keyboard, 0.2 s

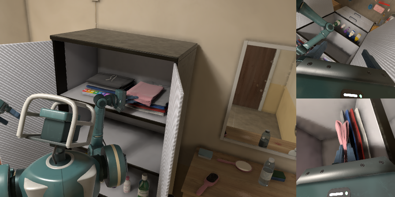R -26 544 1189, 87 10 48, -5 99 -11, 10. L -589 586 941, 53 78 34, -84 44 31, 110. Camera 1799, 3 41 91, 100 -8 0

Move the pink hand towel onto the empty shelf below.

R> a6 r3 s8 q1 x5
